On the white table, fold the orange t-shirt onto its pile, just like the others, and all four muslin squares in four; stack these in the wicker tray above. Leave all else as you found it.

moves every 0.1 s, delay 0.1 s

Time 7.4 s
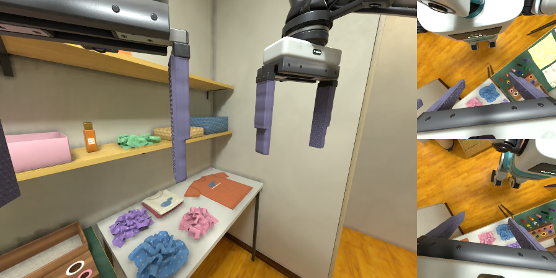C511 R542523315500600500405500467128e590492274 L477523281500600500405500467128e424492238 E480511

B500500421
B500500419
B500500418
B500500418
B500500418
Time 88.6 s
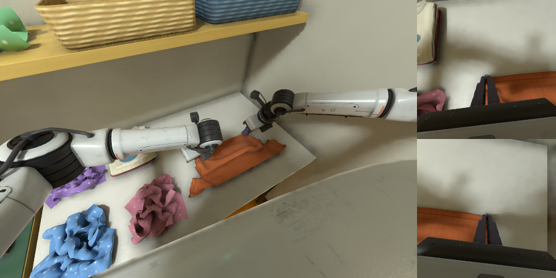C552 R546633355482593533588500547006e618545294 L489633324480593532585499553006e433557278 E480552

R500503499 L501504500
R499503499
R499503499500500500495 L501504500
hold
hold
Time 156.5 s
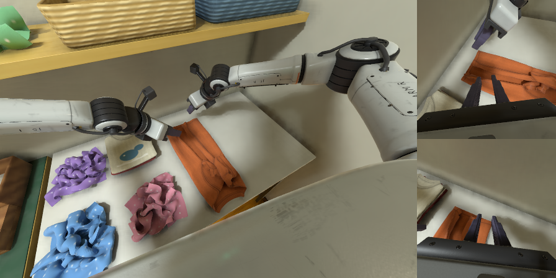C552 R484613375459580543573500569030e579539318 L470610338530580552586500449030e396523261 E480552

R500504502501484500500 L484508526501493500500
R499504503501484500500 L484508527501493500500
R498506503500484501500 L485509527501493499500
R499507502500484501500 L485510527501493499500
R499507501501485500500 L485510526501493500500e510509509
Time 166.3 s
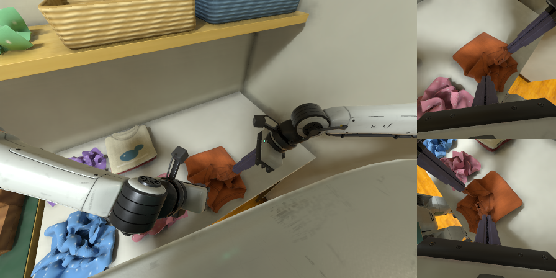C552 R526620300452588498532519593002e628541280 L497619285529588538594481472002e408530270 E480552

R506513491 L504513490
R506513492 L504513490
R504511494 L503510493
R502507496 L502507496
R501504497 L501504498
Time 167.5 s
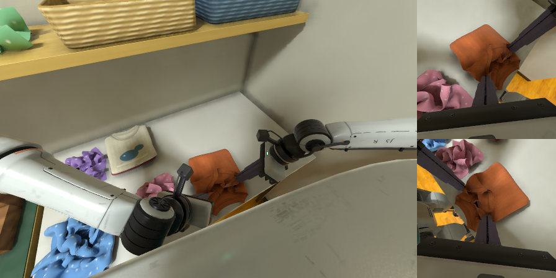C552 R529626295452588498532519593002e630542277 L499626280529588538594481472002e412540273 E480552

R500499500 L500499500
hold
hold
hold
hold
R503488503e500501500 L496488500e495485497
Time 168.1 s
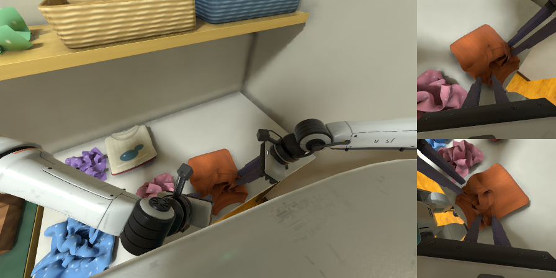C552 R529626295452588498532519593030e630542277 L499626279529588538594481472030e412540273 E480552

R505477506 L492477499500501500500e490474494
R505475507499503500500 L492475499500502500500
R504480508498506499500 L493479502499503501500
R502486510496510498500 L495487506499506501500
R500491510495513497506 L497492509499508501506
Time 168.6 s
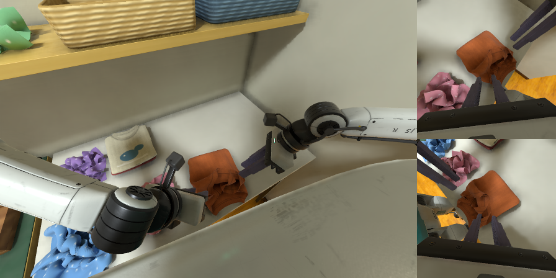C552 R532615299453588499538521590030e632541272 L495615280530588537593481469030e407529269 E480552

R498494511495515497500 L497495510499508502500
R498496513495515497500 L498495512499508502500
R498496513494515496500 L498496513499508502500
R497496513494515496506 L497496515499509502506e499485494
R496496514495515497500 L497497515499509502500e499485495
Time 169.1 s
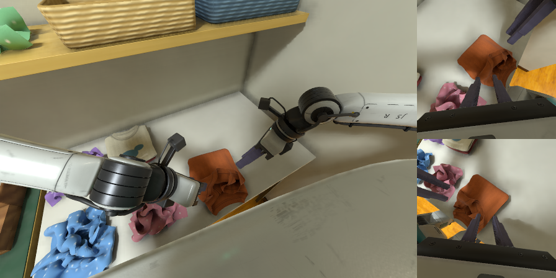C552 R531613305459591502561526575036e629539279 L494612286532590531588484456036e404521266 E480552

R496497513495515497500 L498497516499508501500
R496498513495515497500 L498497516499508501500
R496498513495515496505 L497498516499508502505
R496498513494515496500 L498498516499509502500
R496499512494515497505 L499498515499509502505
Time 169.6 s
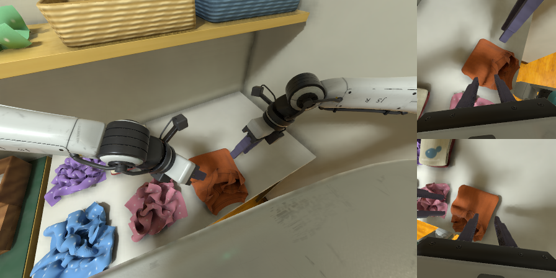C552 R529610313466594503583528548047e623537288 L492610295534591523580485441047e404516264 E480552

R496499511495515497500 L499499514499509502500
R496499509495515497500 L499500512499508502500
R496499509495515497500 L498500511499508502500
R497500508495515496500 L499500510499508501500
R498500506495515497500e491494509 L499500509500507501500
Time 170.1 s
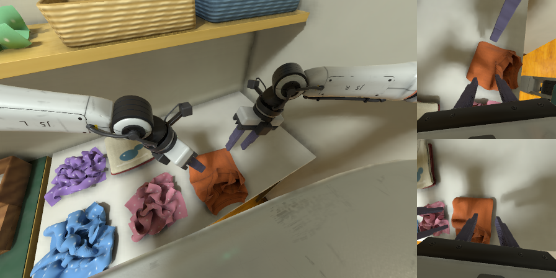C552 R527610319473596502595527519052e617536295 L492610302534593515569486429052e405518266 E480552

R498500505495515498500 L500500508500506501500
R498501504494515498500 L500500508500506501500
R497501505494516497500 L500501508500505500500
R496501505495515497500 L500501508500505500500
R496501504495515498500 L499501507499505501500
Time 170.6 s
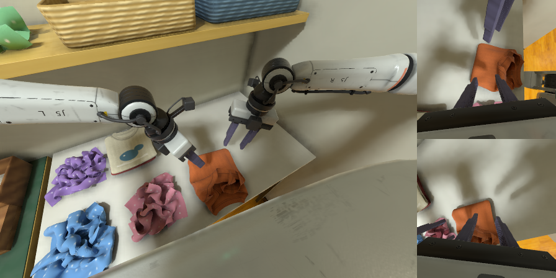C552 R525610321477597499597523490052e612534300 L492610307534593511562487422052e406522267 E480552

R497501504494515498500 L500500507499505501500
R496501504494515498500 L500500507500505501500
R496501503495515498500 L500501507500505501500
R496501502495515498500 L500502506500505501500
R496501503495515498500 L500502506500504500500
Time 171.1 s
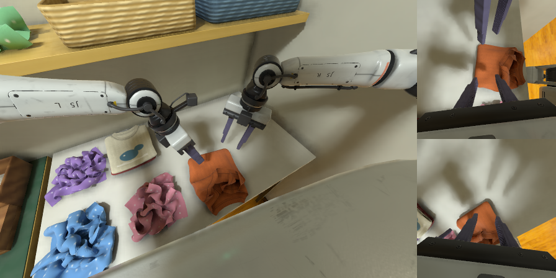C552 R523611323480598494590516461052e607534304 L492611310533594506554487417052e408525269 E480552

R495502502495515498500e490495506 L500502507500504500500
R495502502494516498500e490496506 L500502506499505501500
R495502502494516498500 L500502505499505501500
R495503501495515498500 L500502505500505501500
R495503500495515498500 L500502505500505500500
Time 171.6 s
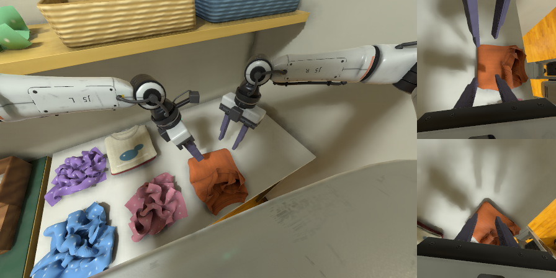C552 R520612325482598489573506432052e603533307 L492612314532595502545486412052e410527271 E480552

R495503500494515498500 L501503505500505500500
R495503500494515498500 L501503504500505501500
R495503499495515497500 L501503503500505501500
R495504499495515497500 L501504503500505501500
R495504499494515498500 L501504503499505501500
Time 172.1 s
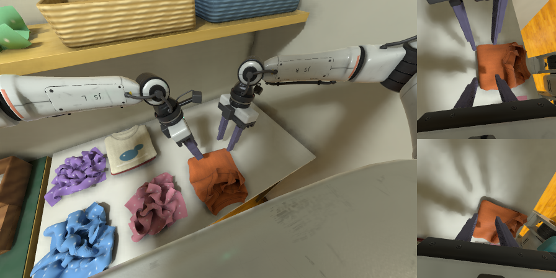C552 R518613324482597484552496415052e599533310 L492613316532595499537487408052e413530273 E480552

R495504498495515499500 L501504502499505500500
R495504498496512499500 L501503502500504500500
R497503498497507499500 L501502501
R499501499499503499500 L500502500500501501500
L500501500
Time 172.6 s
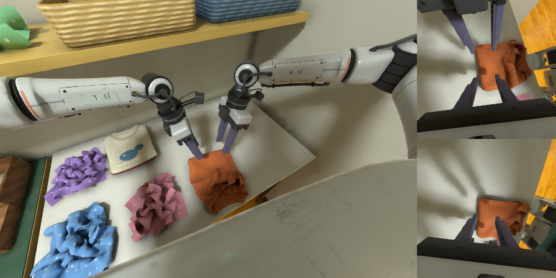C552 R515616323481596480530486406052e597534311 L493615317531595496530486406052e416532274 E480552

R499499500500500500500
hold
R500501501 L500501500
R499507501 L498506499
R498513502499499500500 L496513498499499499500
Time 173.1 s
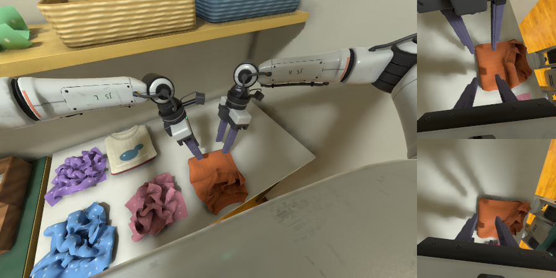C552 R515616324481596480530486406052e596534311 L493615317530595496530486405052e416532274 E480552

R497518502499498500500 L494518498499498499500
R496521502499498500500 L494521498499498500500e496507498
R498519501 L496520498499498500500
R499517500500499500500 L498517499
R500515500e496503502 L499514500
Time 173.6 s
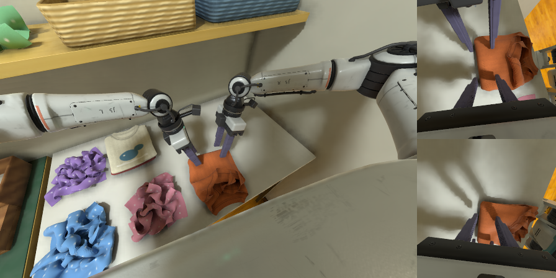C552 R514626324482596478532485407052e593539313 L490626316531595495532484407052e415537274 E480552

R500513500 L500513500
R500511500 L501512500
R500510500 L501510500
R501507500 L500507500
R501504500 L500504500
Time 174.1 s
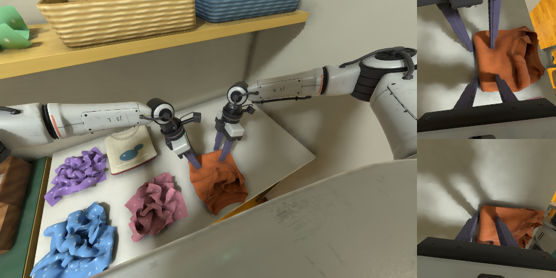C552 R514632324482596478533485407052e591541314 L490632316531595495533484407052e416541275 E480552

R500502500
hold
hold
R500502500500500500494 L500500500500500500494
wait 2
L500501500500500500504
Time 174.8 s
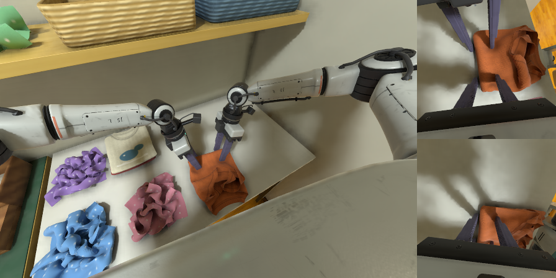C552 R514633324482596478533485407046e591541314 L490632316531595495533484407052e416542275 E480552

hold
hold
R500501500500500500493 L500500500500500500493
hold
hold
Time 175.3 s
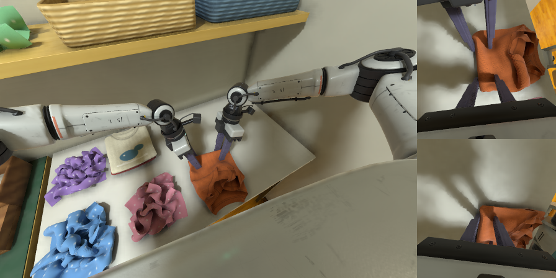C552 R514633324482596478533484407040e591541314 L490632316531595494532484407046e416542275 E480552

L500501501501500500490
hold
L499501500500500500503
R500501500500500500490 L499501500500500500495
R500501500500500500490
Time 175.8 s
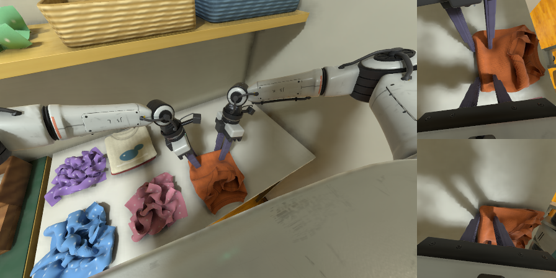C552 R514633324482596478533484407039e591541314 L490632316531595495532484407036e415542275 E480552

R500501500501500500490
hold
hold
R500502501500500500503
R500502501500500500495 L500501501500500500492
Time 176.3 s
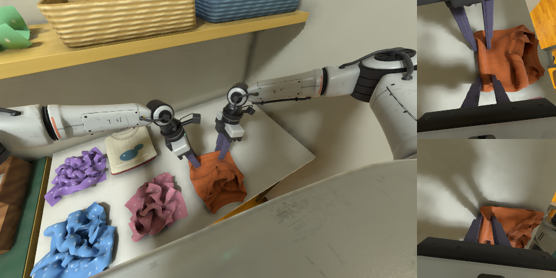C552 R514633324482596478532485407030e591541314 L490632316531595495532484407032e415542274 E480552

hold
hold
hold
hold
R500502500500500500492 L500501500500500500494
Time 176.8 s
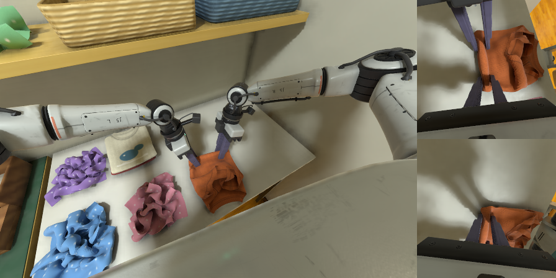C552 R514633324482596478532484407025e591541314 L490632316531595495533484407025e415542275 E480552

hold
R500502501
hold
R500502500501500500493 L500502500500500501492
hold
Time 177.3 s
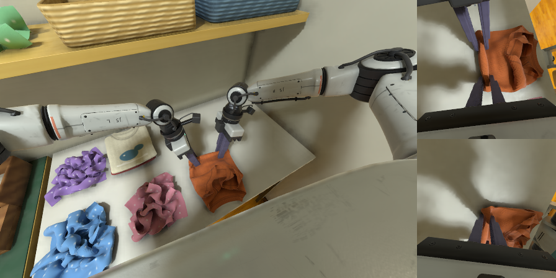C552 R513633324482596478532484407014e591541314 L490632316531595495533484407014e415542274 E480552

hold
L500502500
R501502500500500500493 L500502500500500500493
R501502500500500500493 L500502500500500500493
hold
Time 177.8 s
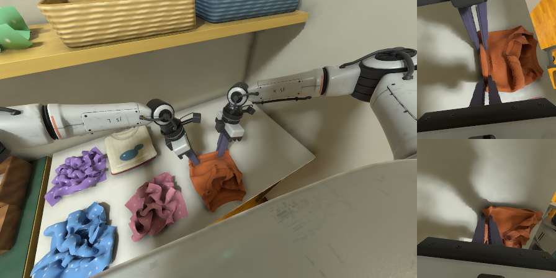C552 R514632324482596478532485407008e591541314 L490632316531595495533485407009e415541275 E480552

hold
L500503500500500500495
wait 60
R501498499501499500500 L500498498501500501500
R502491498503499501500 L501491497503499502500
R502483497505499502500 L502484496505498502500
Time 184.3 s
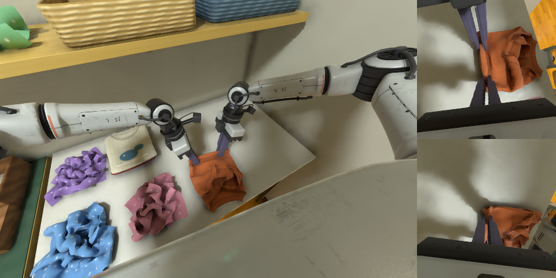C552 R514631324482596479533486407008e592541313 L491631315531595497533486407008e415540274 E480552

R502477496506498502500 L503478495506499502500
R502475495507498502500 L502475494506499503500
R502476495507499503500 L502475494506498503500
R502476496507499503500 L503475494507498503500e500471495
R502475496507498503500 L503476495508499503500e503470495
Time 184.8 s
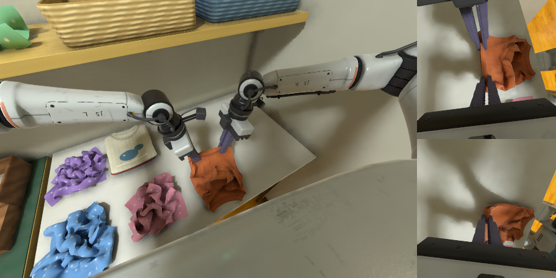C552 R515619321477597491536500407008e600535309 L492618312526596509536499407008e413528272 E480552

R502475496508498503500 L502476495508499503500
R502476495508498503500 L502475494508498504500
R501476495508498503500 L502475494508498504500
R501475496508499504500 L502475494508499504500
R501475497508499504500e513491488 L502475495508499504500
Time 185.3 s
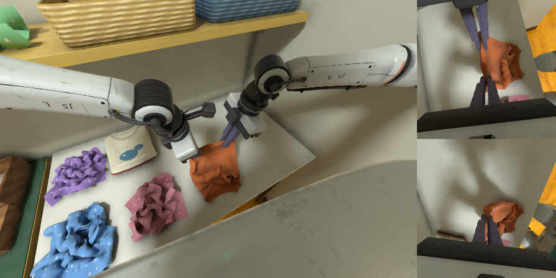C552 R516606319472596504538515409008e608531303 L493606310520595524539515409008e415512269 E480552

R500475497508498503500 L501475496508498504500
R499475498508498503500 L499475498508498504500
R499474500508498504500 L498474500508499504500
R498474502509498505500 L498474501509499504500
R497474502509499505500 L497474502510498505500
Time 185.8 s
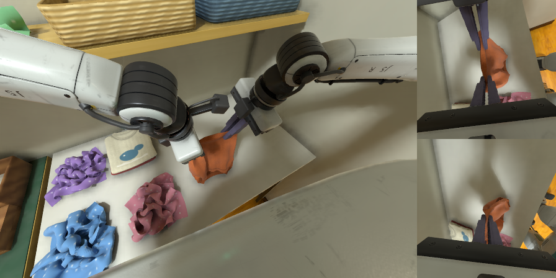C552 R516590318464591520539534415008e614528297 L493590308512591541539533414008e418500264 E480552

R497474502509499504500 L497474502509498505500e510478488
R497473502509498504500 L497473502509499505500
R496473502509498505500 L497473501510499505500
R496473503509499505500 L497473501510498505500
R496473504510499505500 L497473502509498505500
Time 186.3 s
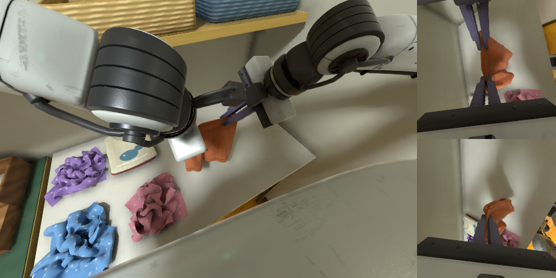C552 R514577319457584533538550422008e618527293 L491576309504583556538550422008e422489257 E480552

R496473504509498504500 L497473502509498505500
R496479503507499503500 L497479501507499504500
R497485503505499503500 L498486501505499503500
R498492502e502497496 L499493501e503494494
R500498501 L500498501501500500500e501497496
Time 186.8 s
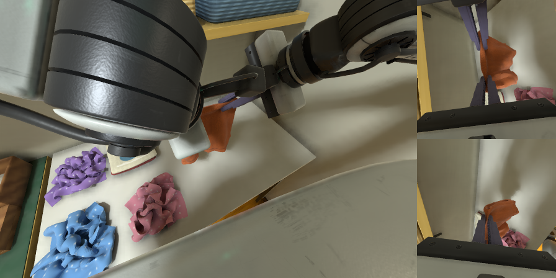C552 R512564321450575544536564432008e620526290 L490564310496574567535564432007e426482252 E480552

L500500500
hold
L500500500
hold
hold
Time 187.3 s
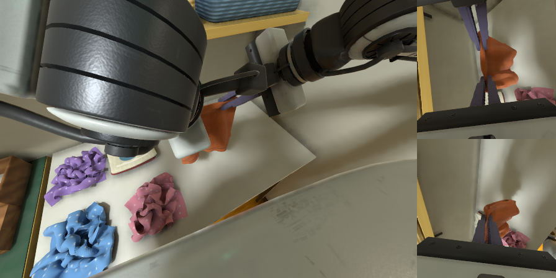C552 R512563321450574544536564432008e620525289 L490563310496574567535564432007e426481251 E480552

hold
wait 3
L499500501 B499500500
R499500502 L499500502 B497500500
R499500504 L499500504 B495500500
R498500506501500500500 L498500506 B493500500
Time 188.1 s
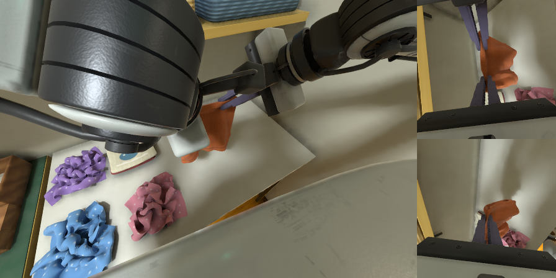C552 R512564322450575544536564432008e620525290 L490563310496574567535564432007e426481251 E480552

R497500508 L497499508 B491500500
R496500510 L496499510 B490500500
R496500511 L496499512 B488500500
R496500512 L495500513 B486500500
R495500513 L495500513 B485500500
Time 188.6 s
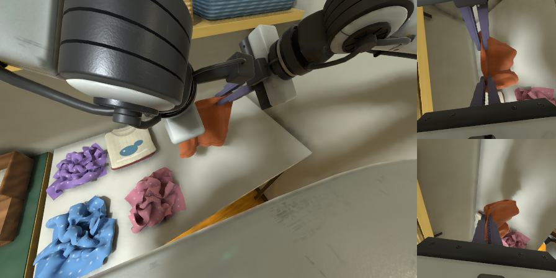C552 R510564326450574544536564432008e618524292 L488563315496574567535564432007e424483252 E480552

R495500514 L495499513 B485500500
R495500514 L495500514 B485500500
R495500514 L495500514 B486500500
R496499513 L495500513 B486500500
R496499513 L495500513 B487500500
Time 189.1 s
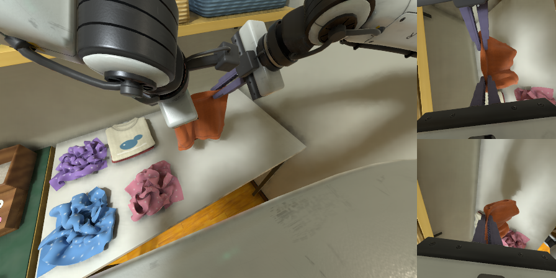C552 R507564334450574544536564432008e615524295 L485563323496574567535564432007e422486254 E480552

R496500511 L496500511 B488500500
R496500510 L497499510e500500500 B489500500
R497500508 L497500508 B491500500
R498500505 L498500506 B494500500
R499500504 L498500504 B496500500
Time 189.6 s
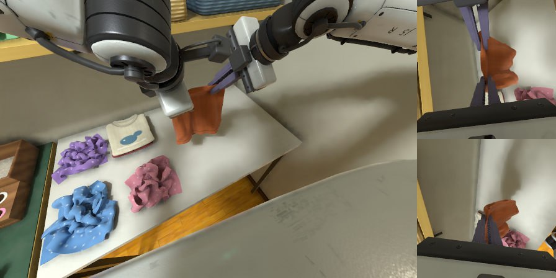C552 R505564340450574544536564432008e612523298 L483563329496574567535564432007e421487256 E480552

R499500503
hold
hold
hold
hold
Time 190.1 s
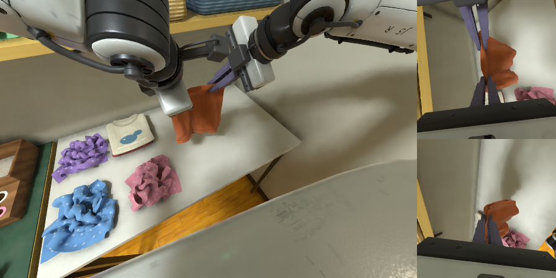C552 R505564341450574544536564432008e612523298 L483563330496574567535564432007e421487255 E480552

hold
R500500500 L500500500
R498501503502500501500 L498501503502500501500
R494504509505500502500 L494504509505500503500
R489507516508500504500 L489508516508500505500
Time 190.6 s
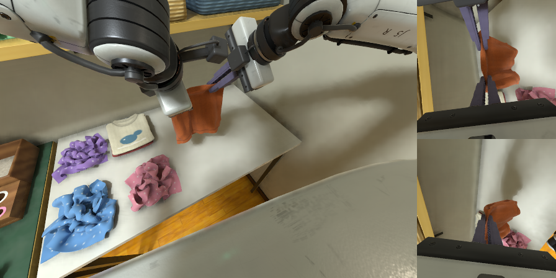C552 R504564342449573546535566434008e612523298 L482563331495572569535566433007e421487256 E480552

R485508523511500507500 L484510523512500506500
R483509527514500508500 L482510526514500507500
R482508528515500508500 L482508527514500507500
R482507528515500508500 L482507528515500508500e508511513
R482505528514500508500e491524510 L482506528515500508500e509513514
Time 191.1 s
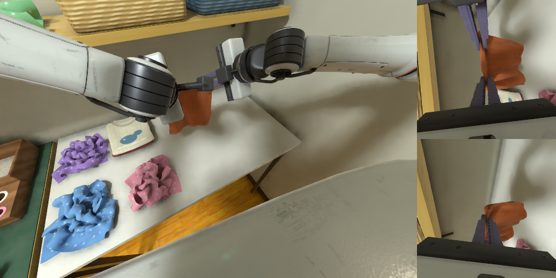C552 R495569356441554561526583451008e610530302 L473569344488553584526583451007e424492260 E480552

R483504528513500508500e489532510 L483505527514500507500e507516514
R483504528512500507500e488534509 L483504527511500506500e503510509
R484503526510501505500e487532508 L484503525509500505500e501516510
R487502522508501504500e488527506 L487502521508500504500e498516509
R488501518506500503500e489529503 L488503518506500503500
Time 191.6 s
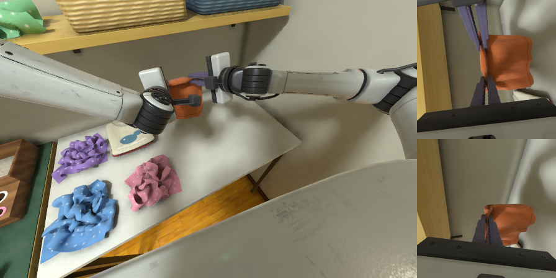C552 R487571369437534569516594469008e603545307 L465571358483533593516594469007e427499267 E480552

R488500516506499503500e487545498 L490501517506500503500
R489501518506500504500e481562492 L489501517506500503500
R490502521506501504500e475567486 L489501519506500503500
R490502523506501503500e470557486 L488502521505500503500
R489501527506501503500e470537492 L485501525505500503500
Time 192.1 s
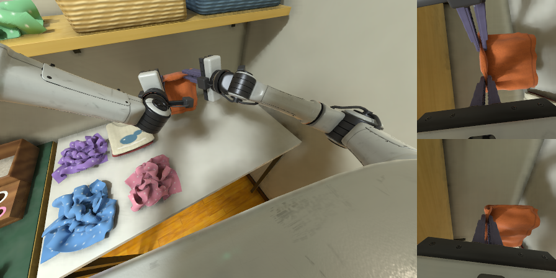C552 R480572381434522572511597480008e593571305 L458572370482521596510598481007e427506271 E480552

R485501531505501503500e471518501 L483501530504500502500
R482500534504501502500 L482501533503500501500
R482500533 L482501533502500501500e502515506
R485500526502500501500e475498507 L485501527502500501500e508510505
R490503519e480503502 L490504519e510506505
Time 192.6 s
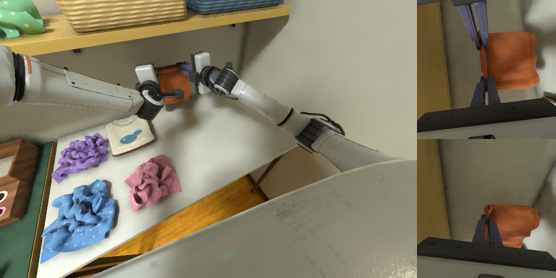C552 R471573398435515574508599487008e578580306 L449573387481514597507599487007e427515274 E480552

R495511510499500500500 L495512510499500499500e507508504
R498517503497500499500 L498519503497500498500e501510503
R501520499496500498500 L500520498496500498500e493511501
R502519494495500497500 L503519494495500497500e488511500
R505518490494501497500 L505519489494500497500e487509499
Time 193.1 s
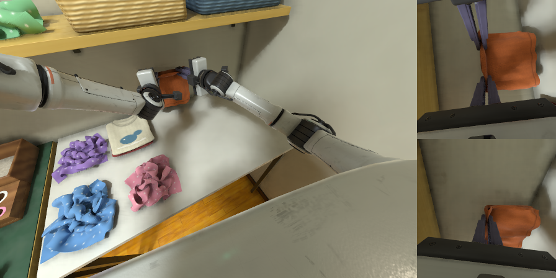C552 R470581401435520573509598482008e572581307 L447581390481519596509598482007e429520276 E480552

R508517486494500497500 L507517486494500497500e488506498
R510516483494500497500 L509516483494500497500
R510515481494500496500 L510515481494500497500
R511514479494500496500 L511513480494500497500
R511511479494500497500 L511511479494500497500
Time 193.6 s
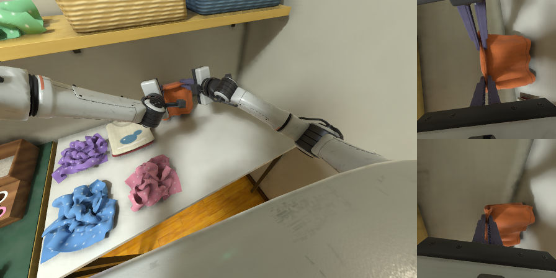C552 R474590392437532570515594471008e578582305 L452590381483532593515594471007e424522275 E480552

R510508480493500497500e515496498 L511508480494500497500
R510506481493500497500 L510506481494500496500
R510505481493500496500 L510505481493500496500
R510505480493500496500 L511504480493500496500e500487496
R511503480493499496500 L511504480493500496500
